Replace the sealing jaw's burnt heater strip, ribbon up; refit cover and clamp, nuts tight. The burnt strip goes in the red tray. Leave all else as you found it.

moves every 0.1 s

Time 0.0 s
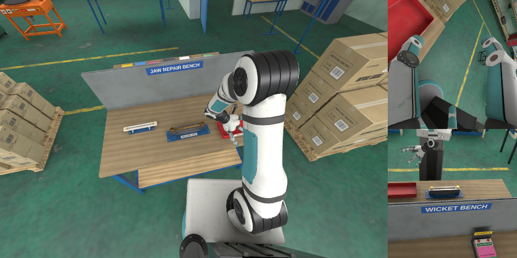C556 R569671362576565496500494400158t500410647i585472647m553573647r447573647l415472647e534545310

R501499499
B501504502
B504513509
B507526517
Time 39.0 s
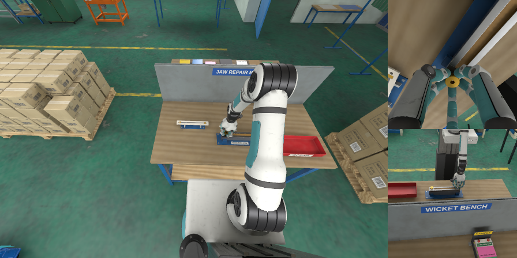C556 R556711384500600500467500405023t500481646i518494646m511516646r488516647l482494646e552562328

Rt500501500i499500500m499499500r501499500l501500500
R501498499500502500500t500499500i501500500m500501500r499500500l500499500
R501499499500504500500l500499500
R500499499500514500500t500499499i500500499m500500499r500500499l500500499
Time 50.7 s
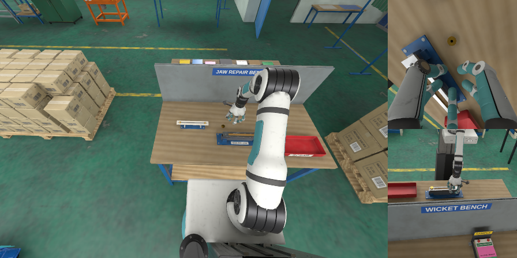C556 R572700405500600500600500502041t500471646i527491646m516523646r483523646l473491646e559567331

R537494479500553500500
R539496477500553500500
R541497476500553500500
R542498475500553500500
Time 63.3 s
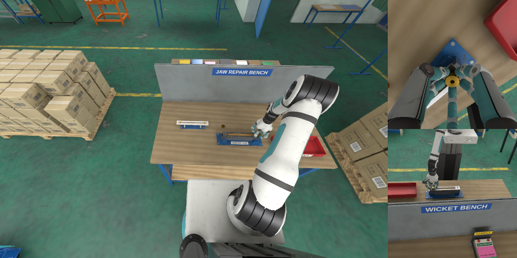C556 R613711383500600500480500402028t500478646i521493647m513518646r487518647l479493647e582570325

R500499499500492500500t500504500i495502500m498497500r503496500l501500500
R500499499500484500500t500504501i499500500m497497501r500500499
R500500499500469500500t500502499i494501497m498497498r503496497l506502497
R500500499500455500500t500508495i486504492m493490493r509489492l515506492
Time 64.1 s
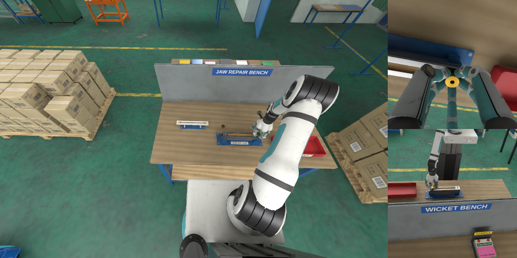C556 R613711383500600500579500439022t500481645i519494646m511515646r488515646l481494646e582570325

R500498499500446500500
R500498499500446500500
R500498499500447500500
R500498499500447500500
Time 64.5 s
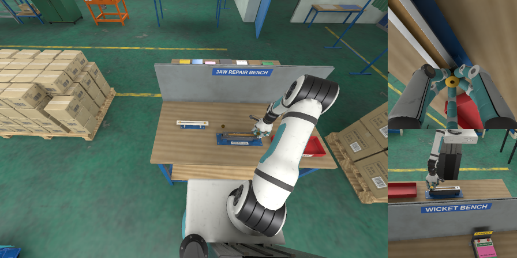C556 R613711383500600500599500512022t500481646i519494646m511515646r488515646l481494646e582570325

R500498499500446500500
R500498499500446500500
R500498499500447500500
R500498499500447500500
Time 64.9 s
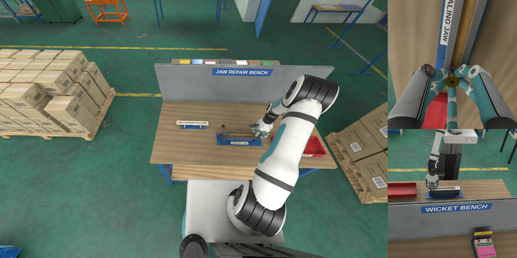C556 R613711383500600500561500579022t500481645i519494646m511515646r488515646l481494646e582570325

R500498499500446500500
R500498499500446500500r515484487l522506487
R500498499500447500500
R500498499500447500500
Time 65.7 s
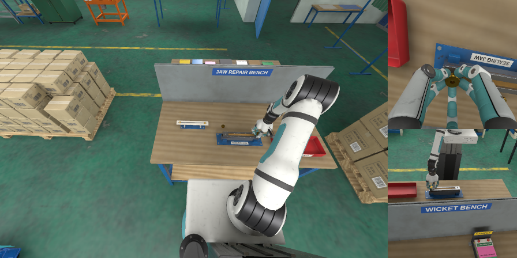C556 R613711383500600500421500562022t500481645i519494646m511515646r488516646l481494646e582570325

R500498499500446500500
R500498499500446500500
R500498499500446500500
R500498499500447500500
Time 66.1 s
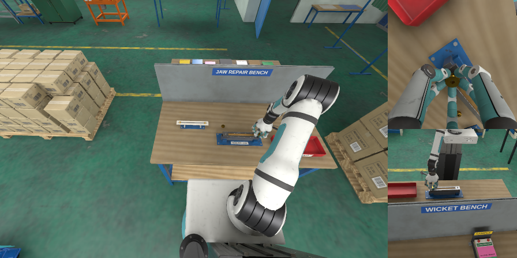C556 R613711383500600500401500487022t500481645i519494646m511515646r488516646l481494646e582570325

R500498499500447500500
R500498499500446500500
R500498499501456500500
R500498499501477500500
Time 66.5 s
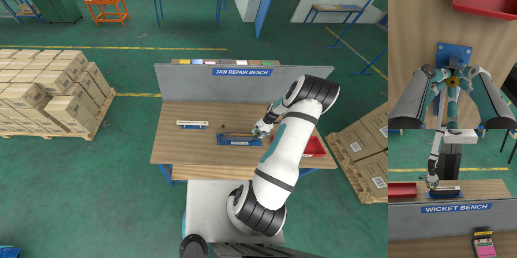C556 R613711383500600500430500428022t500481645i519494646m511515646r488516646l481494646e582570325

Ri478507487m487484488r516484488l522505487
hold
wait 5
Rt500508496i487504493m492491494r509491494l513503494
R500498499500501500500t500501500i499500500m499499500r501499500l501500500
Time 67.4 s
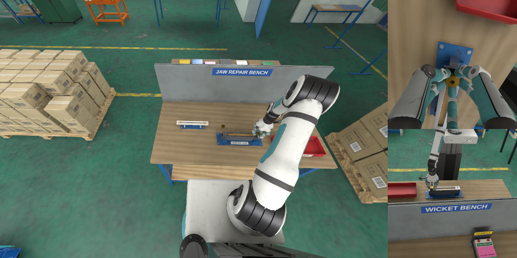C556 R613711383500600500432500427023t500481646i519494646m511516646r488516646l481494646e582570325

R500498499500503500500t500499500i501500500m500501500r500501500l499500500
R500498499500508500500
R500499499500525500500t500499499i500500499m500500499r500500499l500500499
R500499499500543500500i501500499m500500499r499500499l500499499
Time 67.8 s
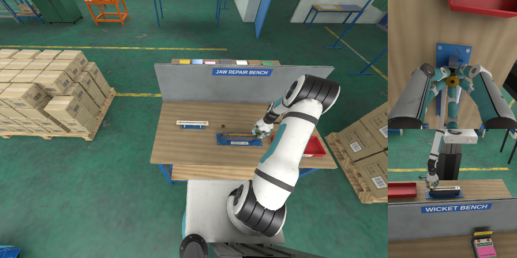C556 R613711383500600500420500440027t500479646i521494647m513517646r487518647l479494647e582570325

R500499499500553500500t500496499i503499499m502503499r498502499l498498499
R500499499500555500500t500497500i503499500r497503500
R499499499500554500500r498502500
R499499499499554500500i502499500l498499500
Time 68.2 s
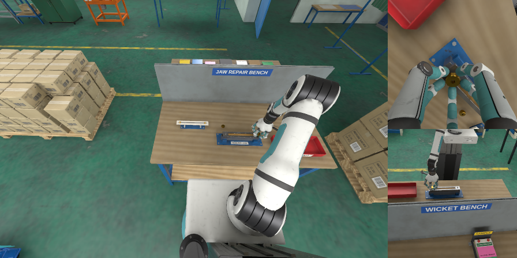C556 R613711383500600501401500514033t500476645i523493646m515520645r485520646l477492646e582570325

R500499499499555500500t500499501i502499501m500501501
R500499499500555500500t500499501m500501501
R500499499500554500500t500499501
R499499499500554500500
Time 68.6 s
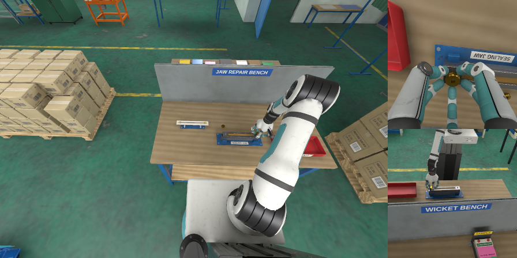C556 R613711383500600500441500581035t500475646i525492647m515521646r485521646l476492646e582570325

R500499499500555500500
R500499499500555500500
R500499499500554500500
R499499499500554500500
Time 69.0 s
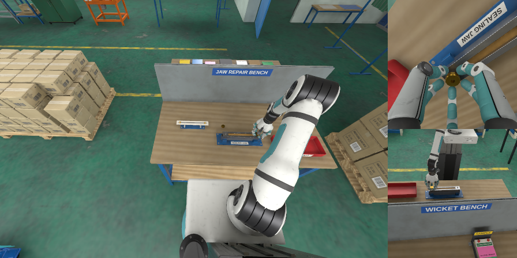C556 R613711383500600500517500599035t500474647i525492647m515521646r485521646l476492646e582570325

R499499499500555500500
R500499499500555500500
R500499499500554500500
R500499499500554500500
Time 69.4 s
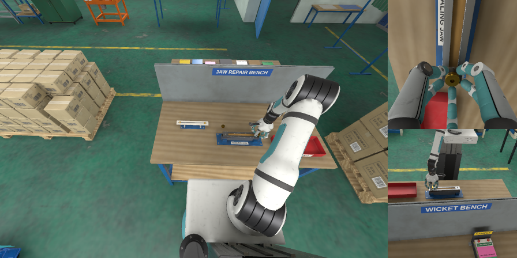C556 R613711383500600500582500557035t500474647i525492647m515521646r485521646l476492646e582570325

R500499499500554500500
R500499499500555500500
R500499499500555500500
R499499499500554500500
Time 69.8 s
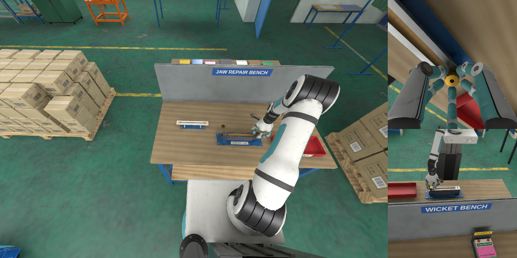C556 R613711383500600500598500480035t500474647i525492647m515521646r485521646l476492646e582570325

R499499499500554500500
R500499499500555500500
R500499499500555500500
R500499499500554499500
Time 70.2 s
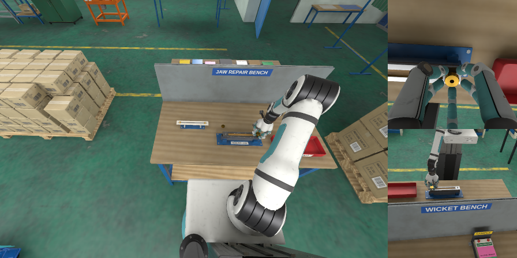C556 R613711383499600500554500416035t500474647i525492647m515521646r485521646l476492646e582570325

R500499499500554499500
R499499499500554500500
R499499499500545500500
R500499499500524500500
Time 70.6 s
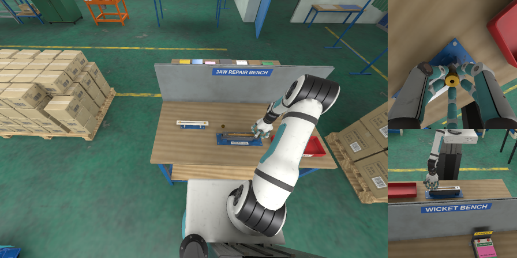C556 R613711383500600500482500402035t500474647i525492647m515521646r485521646l476492646e582570325

hold
hold
hold
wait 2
R499500499
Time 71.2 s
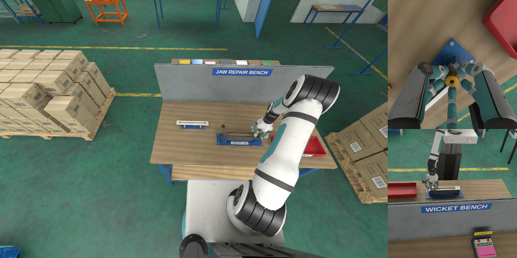C556 R613711383500600500477500403035t500474647i525492647m515521646r485521646l476492646e582570325

hold
hold
hold
R500499499500499500500t500503500i496501500m499498501r502498501l502501501
Rt500505500i494502500m498497501r503497501l504501501
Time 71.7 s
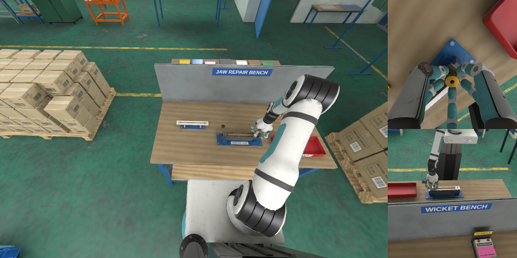C556 R613711383500600500477500403033t500476647i523492647m515520647r485520647l476492647e582570325

R500499499500498500500t500505500m497496500r503496500l504502500
R500499499500496500500t500505500i494502500m496495500r504495500l506502500
R500499499500492500500t500503499i495502498m497496498r503495498l505502498
R499499499500485500500t500508496i489504494m493490494r507490494l512504494
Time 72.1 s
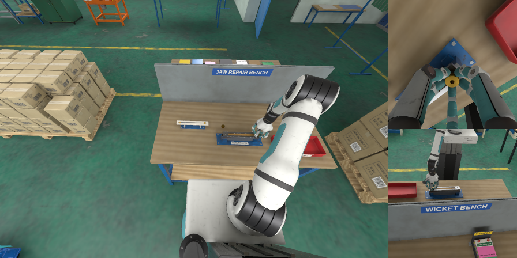C556 R613711383500600500486500401025t500480647i519494647m512517647r487516647l480493647e582570325

R499499499501469500500t500512493i482505489m489485489r512485489l518507489
R500499499501455500500t500514492i480505488m489484488r513484488l520508488
R500498499500448500500t500511494i483504490m490486491r511486490l517507490
R500498499500447500500t500513492i481505488m489485489r512484488l518508488
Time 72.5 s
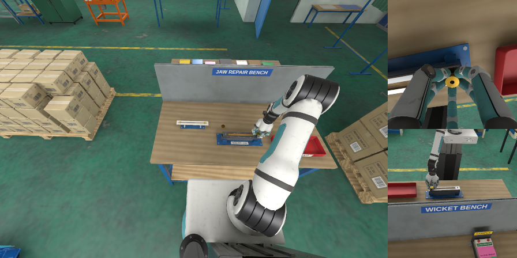C556 R613711383500600500549500413023t500481646i518495646m512516646r488516646l481493646e582570325

R500498499500447500500t500514492i479505487m488483488r514483487l520509487
R500498499500446500500
R500498499500446500500
R500498499500447500500m487484488r513483487
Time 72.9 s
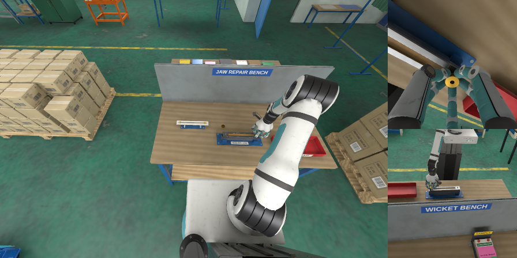C556 R613711383500600500596500473022t500481646i518495646m512515646r488515646l481493646e582570325

R500498499501447500500
R500498499501446500500
R500498499500446500500
R500498499500446500500
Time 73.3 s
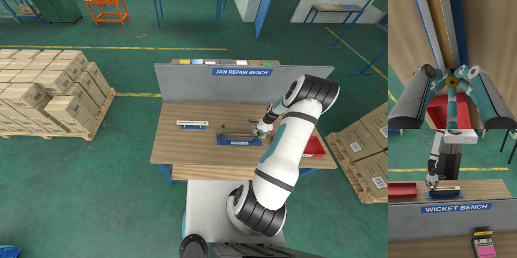C556 R613711383500600500587500549022t500481646i518495646m512516646r488515646l481493646e582570325

R500498499500447500500
R500498499500447500500i479504487l519510487
R500498499500446500500
R500498499500446500500
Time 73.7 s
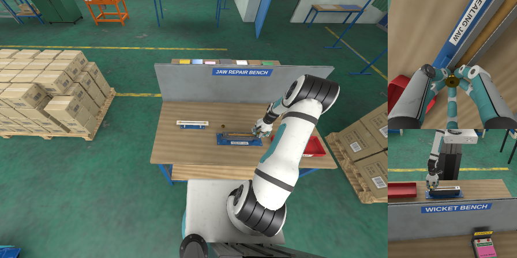C556 R613711383500600500527500596022t500481646i518494646m512516646r488515646l481493646e582570325

R500498499500447500500
R500498499500447500500
R500498499500446500500
R500498499500446500500
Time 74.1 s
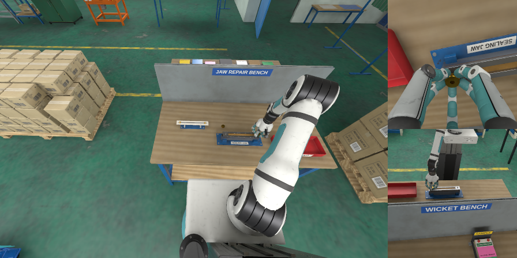C556 R613711383500600500451500587022t500481646i518494646m512516646r489516646l481493646e582570325

R500498499500446500500
R500498499501447500500
R500498499501447500500
R500498499500446500500
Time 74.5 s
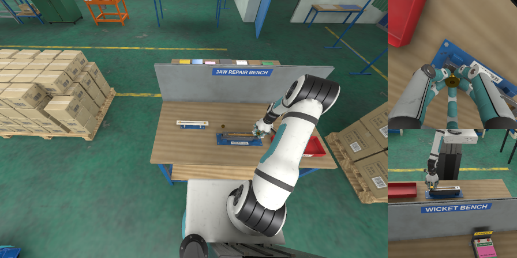C556 R613711383500600500404500527022t500481646i518494646m512516646r489516646l481493646e582570325

R500498500500446500500
R500498500500446500500i478503487l519511488
R500498499501447500500
R500498499501447500500
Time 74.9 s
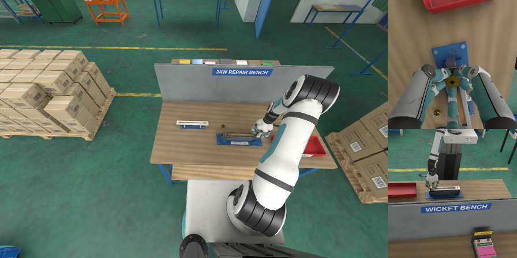C556 R613711383500600500413500451022t500481646i518494646m512515646r489516646l481494646e582570325

R500498499500456500500
R500498499500476500500
Rt500512493i481503489m488487490r512485489l517509489
Rt500509495i485501492m490490493r509488492l513508492
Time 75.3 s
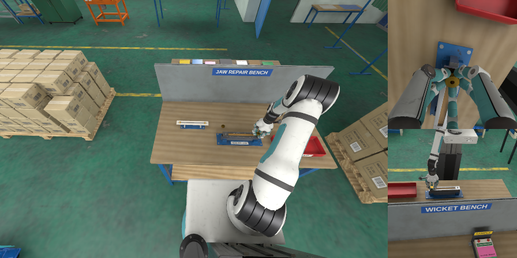C556 R613711383500600500432500427023t500481646i518494646m512516646r489516646l481494646e582570325

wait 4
R500497499
hold
Rt500510495i484502491m489489492r510486491l515507491
Rt500509495i485502492m489490492r509487491l514507492
Rt500508496i488502493m491492494r507489493l511506493
R500497499500501499500t500503499i495501498m497497498r503496498l504502498
R500498499500502499500t500499500i501500500m501500500r500501500l499500500
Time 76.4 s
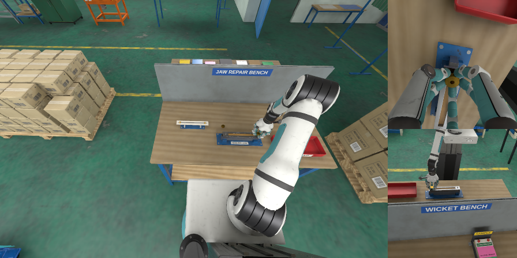C556 R613711383500600500431500428025t500480646i518494646m512517646r488517647l480493646e582570325

R499498499500503500500
R499498499500506500500t500499500m500501500
R500498499500523500500i500499500r500500499l499500500
R500499499500542500500t500498499i502499499m501502499r498502499l498499499
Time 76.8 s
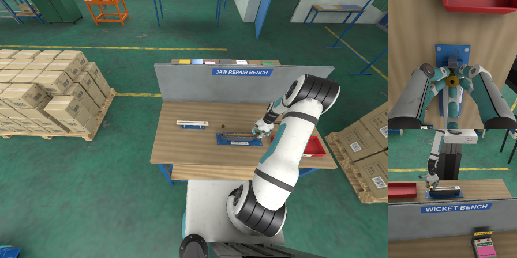C556 R613710383500600500416500446028t500479646i520493647m514518647r488519647l479493646e582570325

R500499499500552500500t500496499i504499499m502503499r497503499l497499499
R499499499500554500500i503499500l498499500
R499499499500554500500t500499500m501502500r498501500
R499500499500555500500t500499501i502499501l499500501
